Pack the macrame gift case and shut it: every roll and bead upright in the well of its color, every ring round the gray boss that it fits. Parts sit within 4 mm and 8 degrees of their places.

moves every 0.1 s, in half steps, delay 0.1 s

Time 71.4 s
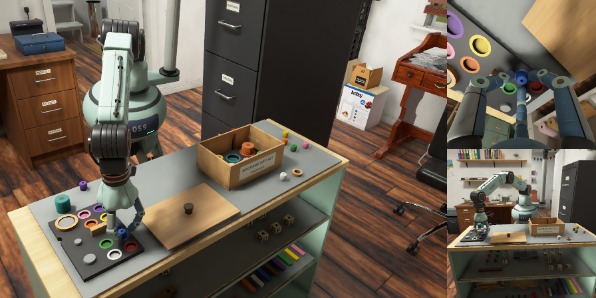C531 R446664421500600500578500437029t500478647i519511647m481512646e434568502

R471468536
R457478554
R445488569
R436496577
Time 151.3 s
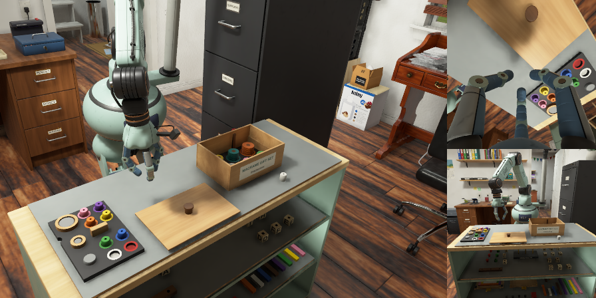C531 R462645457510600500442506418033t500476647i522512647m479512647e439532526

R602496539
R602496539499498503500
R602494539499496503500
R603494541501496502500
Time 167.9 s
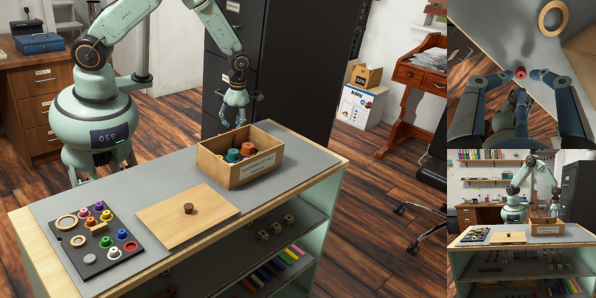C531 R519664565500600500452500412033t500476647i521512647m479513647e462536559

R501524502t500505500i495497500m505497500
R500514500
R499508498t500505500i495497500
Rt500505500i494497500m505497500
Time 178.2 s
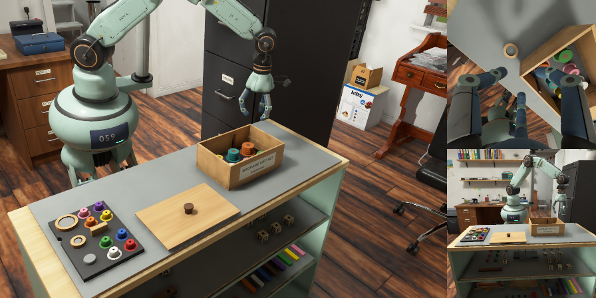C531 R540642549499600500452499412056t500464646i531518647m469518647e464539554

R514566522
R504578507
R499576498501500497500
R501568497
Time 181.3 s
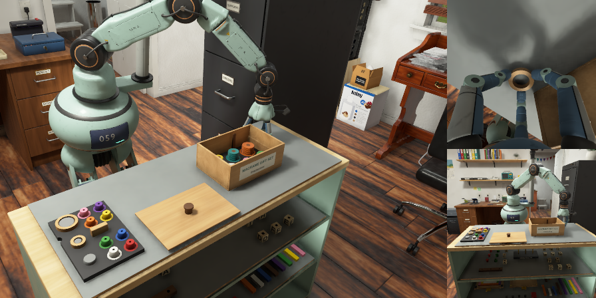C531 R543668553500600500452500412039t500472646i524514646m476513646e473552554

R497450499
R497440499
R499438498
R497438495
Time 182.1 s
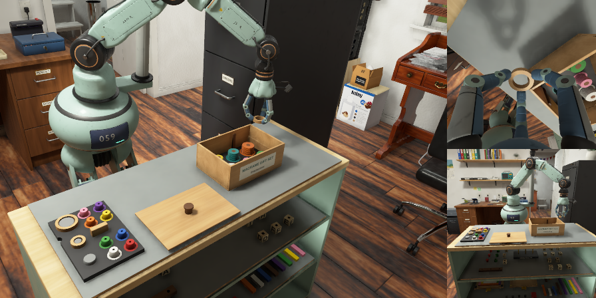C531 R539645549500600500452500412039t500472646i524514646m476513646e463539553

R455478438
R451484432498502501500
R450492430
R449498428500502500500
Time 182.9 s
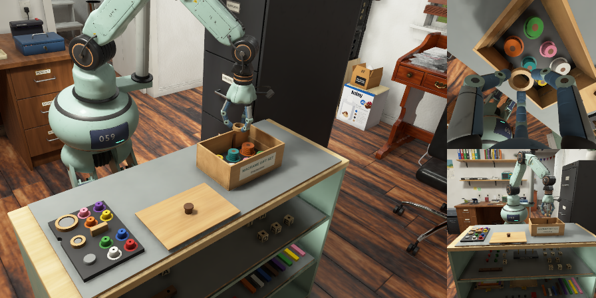C531 R518641519500600500449500414039t500471646i524513646m476513646e449529540

R450504430
R450504430500502500500
R450504430500502500500
R450504430
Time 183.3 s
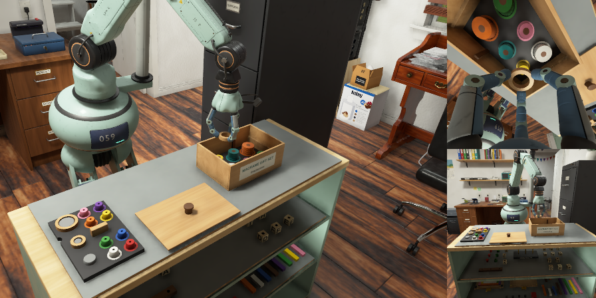C531 R507642504501600500448501415039t500471646i524513646m476513646e444527534

R449504428498502501500
R452502433498504501500
R455502438
R462502446
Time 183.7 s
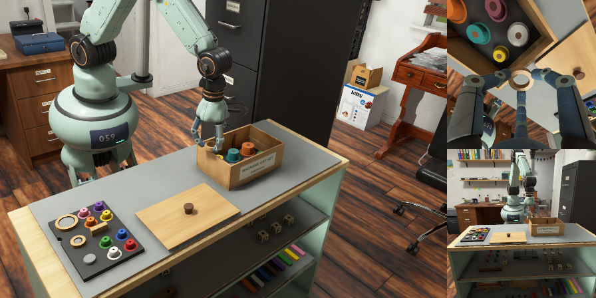C531 R497643489500600500446500416039t500471646i524513646m476513646e439527529

R468504454500502500500
R475502466
R483500478
R492500488498500501500
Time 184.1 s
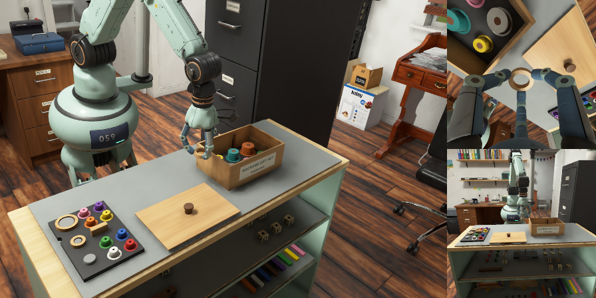C531 R491643481501600500445501416039t500471646i524513646m476513646e437527525

hold
R500500500
R500500500
R499500498
R493500490
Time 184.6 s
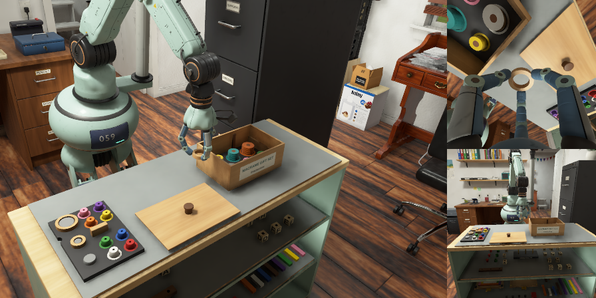C531 R491643481500600500445500416039t500471646i524513646m476513646e437528525

R484502479
R473502463500502500500
R462502446
R451504432500502500500
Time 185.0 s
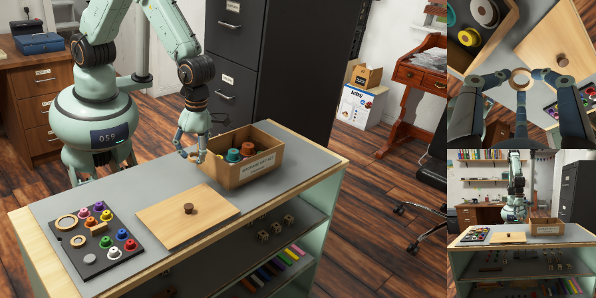C531 R485644473500600500445500417039t500471646i524513646m476513646e435528522

R443506423500504500500
R439504418
R442504418498502501500
R442504418498502501500
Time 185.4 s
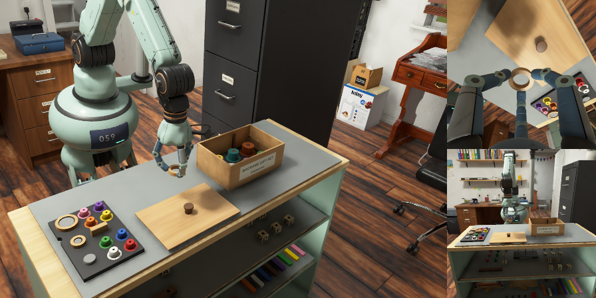C531 R474645458501600500443500418039t500471646i524513646m476513646e432531516

R439504418500504500500
R439504418
R441504417498502501500
R442506418498502501500
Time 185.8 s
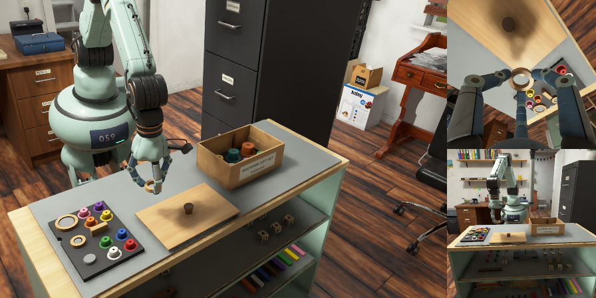C531 R460646438500600500441501419039t500471646i524513646m476513646e426538504

R442506418498504501500
R439508418
R439512418498502501500
R441518417
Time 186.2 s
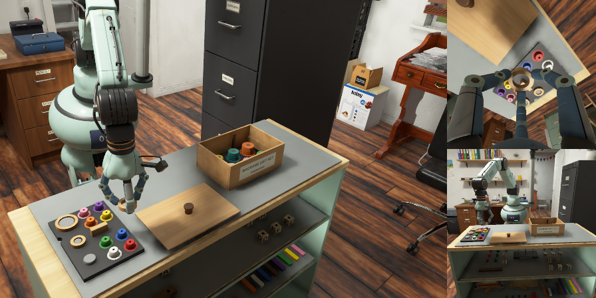C531 R447648420500600500439500420039t500471646i524513646m476513646e421547494

R443524420500502500500
R447534425
R453544435498502501500
R467550452
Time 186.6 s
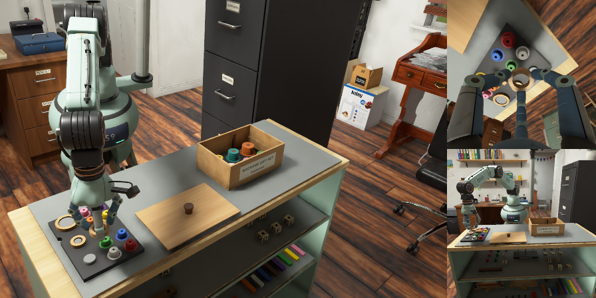C531 R435655404500600501438501421039t500471646i524513646m476513646e416563483

R481548471497502499500
R491536487
R497522495
R499512498
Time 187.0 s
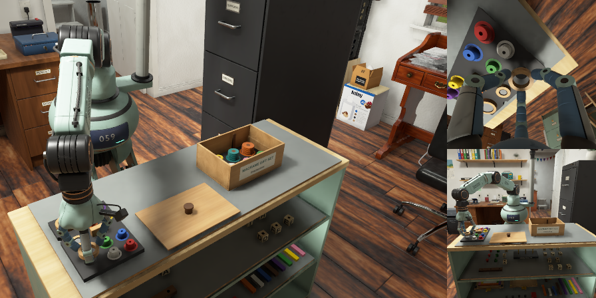C531 R432663400500600500438500422039t500471646i524513646m476513646e415571480

hold
hold
hold
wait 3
R500502500502500499500t500510496i488493495m511494496
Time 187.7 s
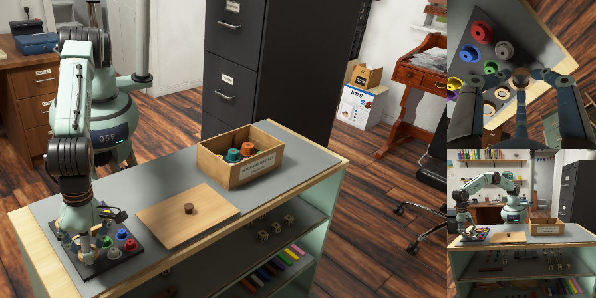C531 R432663400500600500438500422039t500471646i524513646m476513646e415571480

R500506500502500496500
R500514500
R498520501502500499500
R500520500502500499500
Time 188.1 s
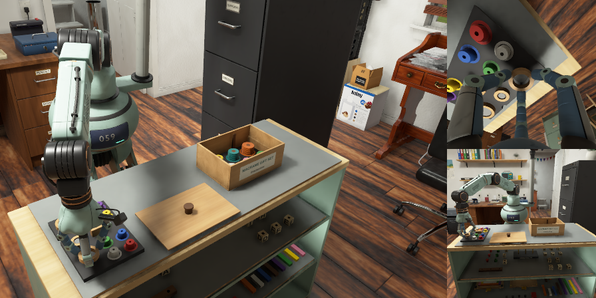C531 R432666400502600501438502422039t500472646i524514646m476514646e414573479

R500516500t500507498i491494497m509495497
R500508500t500502499i497498499m503498499
R500506500t500499500i501501500m499501500
Rt500497500i503502500m497502500
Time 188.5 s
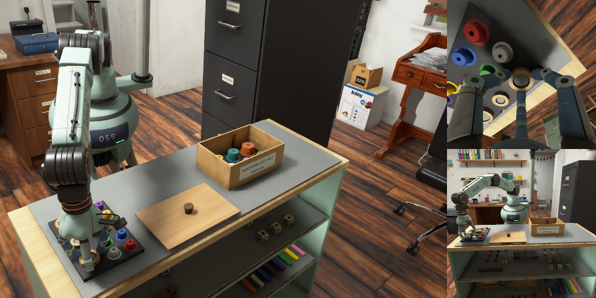C531 R432668400502600501438502422042t500471646i524514647m475514647e414575479

Rt500496500i503502500m497502500
Rt500497500
Rt500499500m498501500
R500498500m498501500
R500488500t500501500m498501500
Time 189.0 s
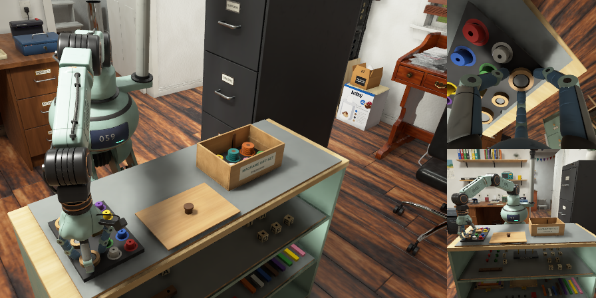C531 R432668400502600501438502422048t500467646i527516647m473515646e414575479

R500476500i502501500m498501500
R499470503500492500500t500499500
R499472506500484500500t500504501i496497500m505497500
R499472513500476500500t500503501i498498500m503499500
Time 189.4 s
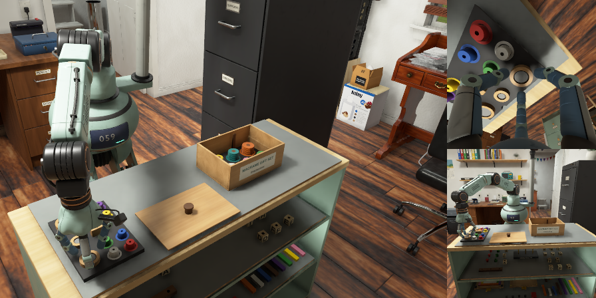C531 R432663400502600501441502419050t500468646i529517647m471517646e414571480

R497472521498470501500t500504499i494496498m506497498
R497476528499466503500t500505500i496498500m504498500
R497482533499464503500t500505500i496498500
R496488534500464500500i497499501m502499501
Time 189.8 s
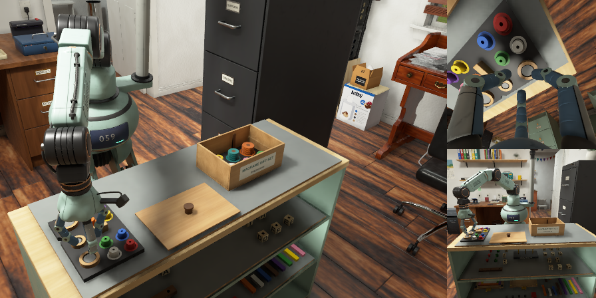C531 R432658405501600501461501408038t500473646i523513646m476514646e414561484

R496490534500462500500t500504500i496498500m503498500
R495494532501464502500t500501500i499499500m501499500
R496494534499464503500t500505498i494497498m506497498
R495496537498464501500t500501500i499499500m502499500
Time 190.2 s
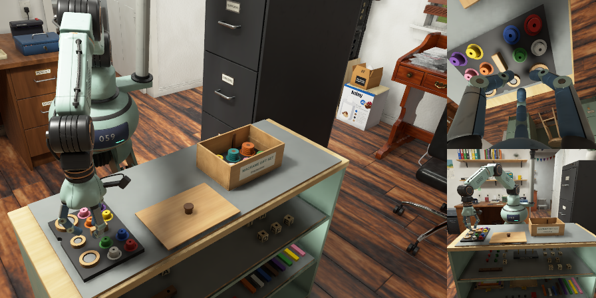C531 R431656412500600501488501401031t500477647i520512646m479512646e414552488

R495500537500464500500t500503499i496498499m504498499
R495504532500470500500t500506498i493496497m507496497
R496508524500478500500t500499501i501501501m500500501
R498510516500484500500
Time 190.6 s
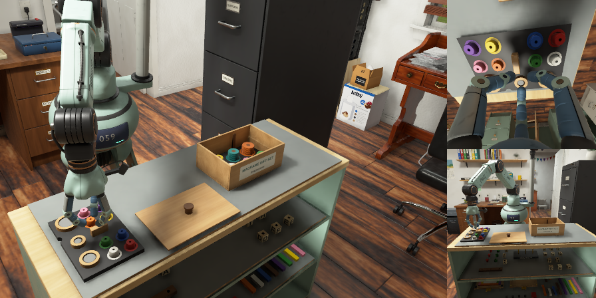C531 R430656420500600500512500401019t500482645i515509644m485509644e414547492

R500510507500490500500m496502502
R499506503501496502500
Ri501500500
R500500500500500500500
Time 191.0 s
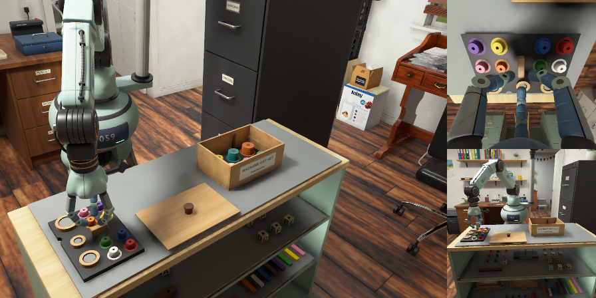C531 R429658421500600500518500402027t500478647i519511647m482511646e414547492

hold
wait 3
R500508500
R502516499
R502526499
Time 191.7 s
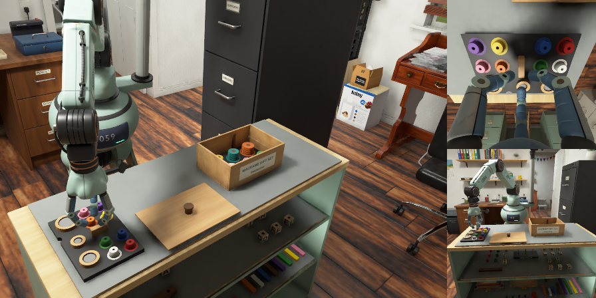C531 R429659421500600500518500402028t500478647i519511647m481511646e414548491

R502530499
R500528500
R500518500t500506500i496498500m504498500
R500510500
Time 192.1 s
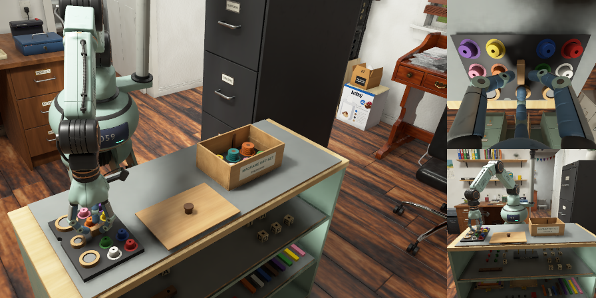C531 R430664421500600500518500402028t500478647i519511647m481511646e415550490

R500506500t500506500i496498500m504498500
Ri495497500m504498500
Rt500500499m499500500
Ri495497500m499500500
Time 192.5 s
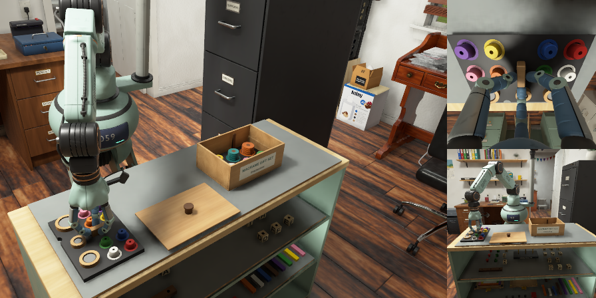C531 R429666421500600500518500402018t500484647i514508647m485509647e415551489

Rt500505498i496498498m505497498
Rt500513495i488493493m514492493
Rt500517493i484490489m519489490
Rt500515493m517490490
Ri485489490m515490491
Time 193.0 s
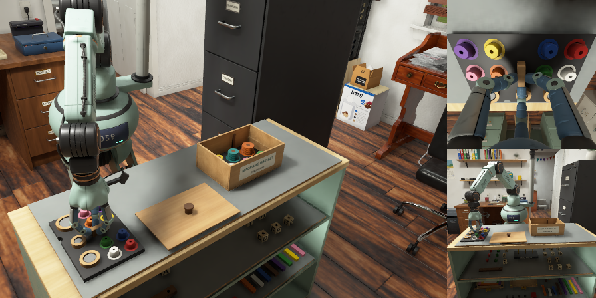C531 R429666421500600500518500402012t500486646i511508646m488508646e415551489

Ri486488490
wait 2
R500488500
R501476502500504500500
R505460504500510500500i486487490m513491492
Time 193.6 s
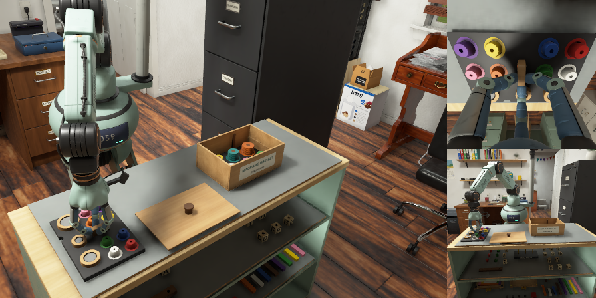C531 R430665421500600500519500402012t500486646i511508646m488507646e415551490

R514446510500514500500t500514492i485486488m514491491
R529436522500520500500t500516491i483485486m516490489
R543434534500526500500t500518490i481484485m518489488
R557442544500530500500t500519489i480483484m519489487
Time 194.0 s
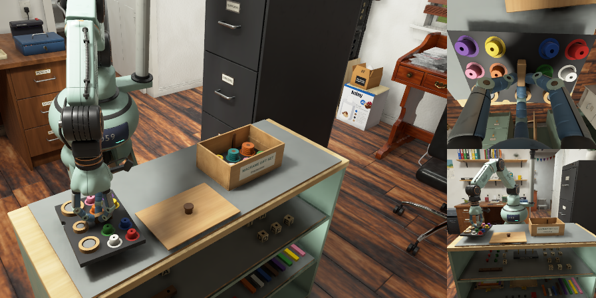C531 R434653424500600500506500400011t500486646i511507646m488506645e416541497

R568452549502532499500
R572462551502532499500
R570470552500534500500
R572476556500536500500
